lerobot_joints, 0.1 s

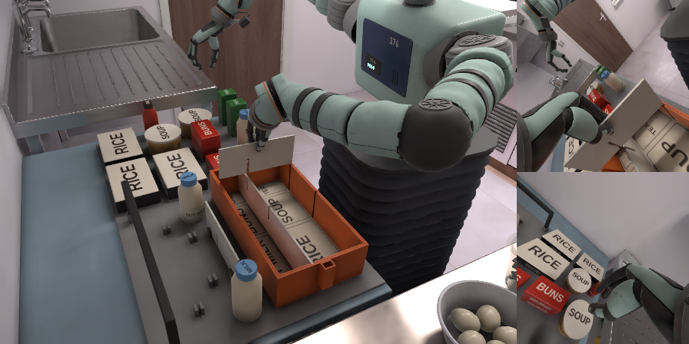R joints 87 93 -74 130 90 -79 93, 461 -283 250, 0 0 -100, 100 -9 0, 19, tips 13 24 105, 18 55 105, 3 55 105. L joints 84 59 -79 114 113 -46 -10, 422 35 170, 3 -9 -100, -4 100 -9, 0, tips 13 -34 103, 18 -44 105, 4 -44 104. Torso joints 251. Base. Camera 678 752 649, -27 -76 -59, -94 33 0
{"right_j1.pos": 87.1, "right_j2.pos": 93.1, "right_j3.pos": -73.6, "right_j4.pos": 130.1, "right_j5.pos": 89.9, "right_j6.pos": -79.2, "right_j7.pos": 93.0, "right_grip.pos": 24, "right_thumb_x.pos": 12.9, "right_thumb_y.pos": 23.8, "right_thumb_z.pos": 104.6, "right_index_x.pos": 17.8, "right_index_y.pos": 55.5, "right_index_z.pos": 105.0, "right_middle_x.pos": 3.2, "right_middle_y.pos": 55.3, "right_middle_z.pos": 104.9, "left_j1.pos": 84.5, "left_j2.pos": 58.5, "left_j3.pos": -78.6, "left_j4.pos": 114.1, "left_j5.pos": 112.7, "left_j6.pos": -45.9, "left_j7.pos": -9.7, "left_grip.pos": 0, "left_thumb_x.pos": 12.9, "left_thumb_y.pos": -34.3, "left_thumb_z.pos": 103.4, "left_index_x.pos": 17.7, "left_index_y.pos": -43.8, "left_index_z.pos": 105.4, "left_middle_x.pos": 3.5, "left_middle_y.pos": -43.9, "left_middle_z.pos": 104.4, "t1.pos": 251.0, "forward.pos": 0.0, "left.pos": 0.0, "turn_left.pos": 0.0}

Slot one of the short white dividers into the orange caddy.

{"right_j1.pos": 87.3, "right_j2.pos": 93.3, "right_j3.pos": -73.5, "right_j4.pos": 130.2, "right_j5.pos": 90.2, "right_j6.pos": -79.4, "right_j7.pos": 92.9, "right_grip.pos": 24, "right_thumb_x.pos": 12.9, "right_thumb_y.pos": 23.8, "right_thumb_z.pos": 104.6, "right_index_x.pos": 17.8, "right_index_y.pos": 55.4, "right_index_z.pos": 105.0, "right_middle_x.pos": 3.2, "right_middle_y.pos": 55.4, "right_middle_z.pos": 104.9, "left_j1.pos": 84.1, "left_j2.pos": 58.9, "left_j3.pos": -78.8, "left_j4.pos": 114.5, "left_j5.pos": 112.3, "left_j6.pos": -45.3, "left_j7.pos": -10.4, "left_grip.pos": 0, "left_thumb_x.pos": 19.7, "left_thumb_y.pos": -73.7, "left_thumb_z.pos": 73.9, "left_index_x.pos": 14.7, "left_index_y.pos": -12.7, "left_index_z.pos": 84.3, "left_middle_x.pos": 4.5, "left_middle_y.pos": -29.8, "left_middle_z.pos": 95.4, "t1.pos": 249.9, "forward.pos": 0.0, "left.pos": 0.0, "turn_left.pos": 0.0}
